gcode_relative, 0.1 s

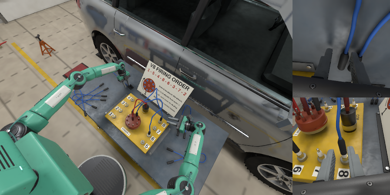R 720 -211 137, -22 90 -38, 97 24 0, 22. L 796 300 25, -4 -37 -93, 99 -12 1, 32. Base. Camera 305 -279 1023, 43 30 -85, 64 -76 6

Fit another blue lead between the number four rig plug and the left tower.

T2 G91 G1 X0.3 Y0.2 Z-3.5
